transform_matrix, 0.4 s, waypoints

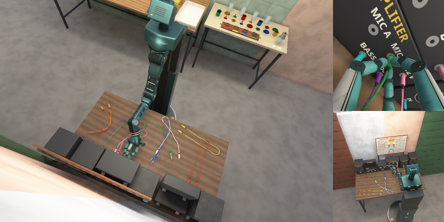R 654 53 101, 97 0 -24, 12 -87 48, 8, tips 0 -11 151, 11 6 152, -10 6 151. Base. Camera 870 304 1374, -47 -10 -88, -39 91 11
matrix: 0.205 0.120 0.971 0.654 0.499 -0.867 0.002 0.053 0.842 0.484 -0.237 0.101; gripper: 0.008; thumb: 0.000 -0.011 0.151; index: 0.011 0.006 0.152; middle: -0.010 0.006 0.151
base: 0.000 0.000 0.000

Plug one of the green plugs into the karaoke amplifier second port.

matrix: 0.203 0.113 0.973 0.669 0.499 -0.867 -0.003 0.052 0.843 0.486 -0.232 0.103; gripper: 0.014; thumb: 0.000 0.009 0.139; index: -0.016 -0.009 0.131; middle: 0.017 -0.008 0.132
base: 0.000 0.000 -0.001
